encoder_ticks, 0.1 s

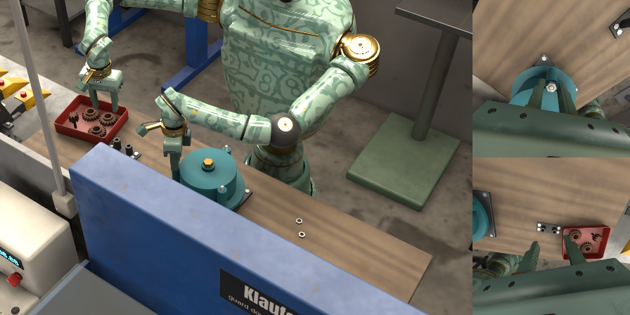R joints 104 64 -96 104 -122 111 -18, 453 -345 220, 0 0 -100, 37 -93 0, 48. L joints 78 -7 -72 68 110 -127 -123, 470 -85 153, 1 0 -100, -85 -52 0, 26. Torso joints 377. Base. Camera 1424 693 1404, -60 -37 -71, -54 84 3
3232,2776,960,3235,664,3313,1845,48,2932,1965,1234,2826,3304,605,644,26,377,0,0,2048

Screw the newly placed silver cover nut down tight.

3232,2776,960,3234,664,3313,1844,48,2959,1974,1194,2828,3324,649,932,26,377,0,0,2048
